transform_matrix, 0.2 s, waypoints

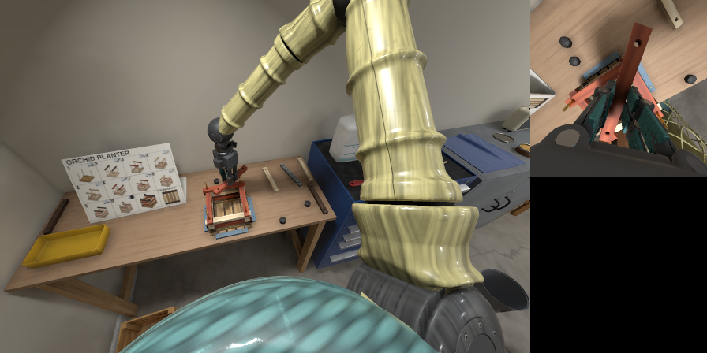R 686 -157 196, 0 0 -100, -89 -45 0, 21. Base. Head -27 46. Camera 122 -37 782, 62 -32 -72, -45 -89 0
matrix: 0.449 -0.893 0.003 0.686 -0.893 -0.449 -0.001 -0.157 0.002 -0.003 -1.000 0.196; gripper: 0.021
base: 0.000 0.000 0.000
head: -0.472 0.803

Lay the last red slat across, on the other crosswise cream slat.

matrix: 0.003 -1.000 -0.002 0.596 -1.000 -0.003 0.000 -0.110 0.000 0.002 -1.000 0.197; gripper: 0.000
